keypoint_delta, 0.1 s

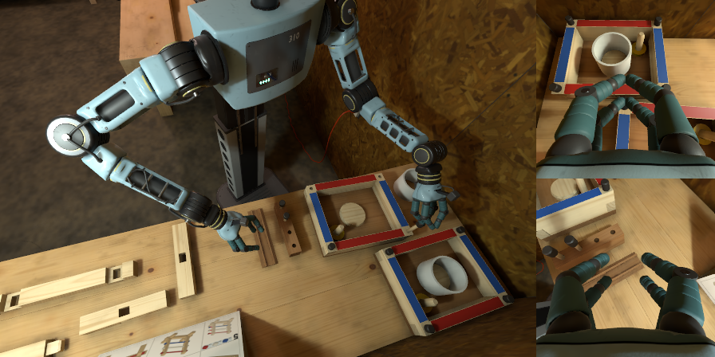R -16 757 222, 69 71 -16, -24 1 -97, 41, tips 18 -29 131, 19 28 131, -19 29 131, -19 -29 132. L 531 710 266, 20 69 -69, -96 0 -27, 0, tips 19 7 132, 19 -7 132, -19 -8 132, -19 6 132. Base. Camera 906, 3 86 50, 100 -4 0

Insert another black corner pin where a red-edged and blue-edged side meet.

R500500500499500495501500504t500500500i500500500m500500500r500500500 L502506500t500495498i500508497m500505498r500494497 B500500500
